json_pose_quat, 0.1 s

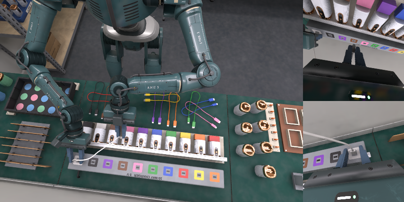R 648 -128 95, 78 0 -63, -1 -100 -1, 34. L 533 58 174, 65 0 -76, -1 100 0, 11. Base. Camera 616 192 825, -34 -4 -94, -11 99 -1
{"right": {"position": [0.648, -0.128, 0.095], "rotation": [0.002, -0.903, 0.005, -0.430], "gripper": 0.034}, "left": {"position": [0.533, 0.058, 0.174], "rotation": [0.344, -0.006, 0.939, 0.000], "gripper": 0.011}, "base": [0.000, 0.000, 0.000]}

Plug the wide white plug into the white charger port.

{"right": {"position": [0.648, -0.128, 0.097]}, "left": {"gripper": 0.000}}
